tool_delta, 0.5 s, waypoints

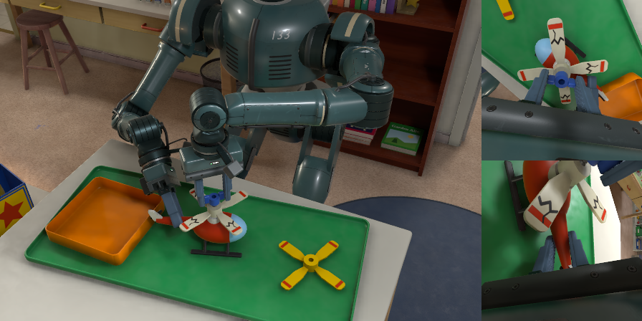R -152 788 761, 36 64 -68, -6 -71 -70, 23. L -73 708 751, -1 100 1, -95 -1 -30, 42. Base. Camera 848, -2 64 77, 100 3 0

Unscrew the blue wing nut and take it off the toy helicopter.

R500500500500500501496 L499500495500500500497 B500500500
